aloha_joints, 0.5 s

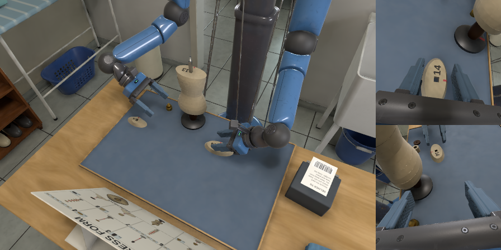R joints 22 3 82 53 -105 74, 422 -164 129, 0 83 -55, 100 0 -1, 89. L joints 8 3 73 51 -87 81, 430 87 67, 0 -79 -62, -99 -7 9, 49. Torso joints 835. Base. Camera 930 278 821, -53 -33 -78, -48 88 -5
[0.133, 0.047, 1.276, 0.895, -1.520, 1.407, 0.52, 0.376, 0.050, 1.427, 0.931, -1.826, 1.284, 0.95, 0.835, 0.000, 0.000, 0.000]

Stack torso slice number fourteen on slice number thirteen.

[0.139, 0.080, 1.199, 0.903, -1.504, 1.439, 0.29, 0.375, 0.051, 1.424, 0.931, -1.825, 1.284, 0.95, 0.835, 0.000, 0.000, 0.000]
